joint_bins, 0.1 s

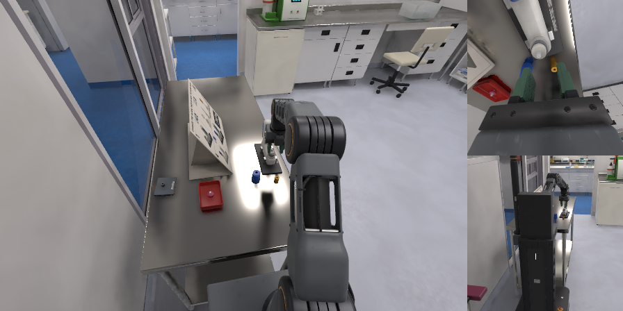R joints 13 45 73 0 61 0, 608 -123 134, 0 0 -100, -21 -98 0, 39. Torso joints 565. Base. Head -10 45. Camera 20 152 720, 70 -12 -71, -17 -99 0

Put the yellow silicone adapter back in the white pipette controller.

129 121 148 128 115 127 92 128 128 128 128 128 128
